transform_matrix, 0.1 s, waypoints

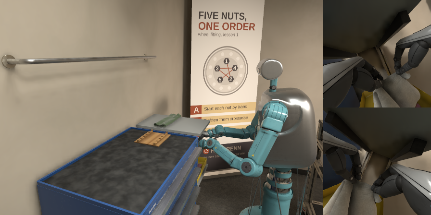R 586 -2 792, 48 42 -77, 85 1 53, 0, tips 11 48 122, 21 47 124, 4 57 127. L 585 70 793, 48 -42 -77, -85 -1 -53, 0, tips 17 -40 125, 22 -54 126, 4 -51 126. Base. Camera 181 1424 1439, 40 -88 -24, -91 -42 -1
right matrix: -0.228 0.848 0.478 0.586 0.906 0.005 0.423 -0.002 0.356 0.530 -0.770 0.792; gripper: 0.000; thumb: 0.011 0.048 0.122; index: 0.021 0.047 0.124; middle: 0.004 0.057 0.127
left matrix: -0.216 -0.851 0.479 0.585 -0.908 -0.006 -0.420 0.070 0.360 -0.525 -0.771 0.793; gripper: 0.000; thumb: 0.017 -0.040 0.125; index: 0.022 -0.054 0.126; middle: 0.004 -0.051 0.126
base: 0.000 0.000 0.000

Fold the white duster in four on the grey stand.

right matrix: -0.223 0.856 0.466 0.560 0.906 0.005 0.424 -0.002 0.360 0.516 -0.777 0.795; thumb: 0.017 0.055 0.120; index: 0.020 0.044 0.122; middle: 0.005 0.049 0.124
left matrix: -0.201 -0.869 0.451 0.559 -0.908 -0.008 -0.420 0.070 0.368 -0.494 -0.787 0.795; thumb: 0.017 -0.054 0.119; index: 0.021 -0.043 0.122; middle: 0.004 -0.047 0.123
base: 0.000 0.000 -0.001
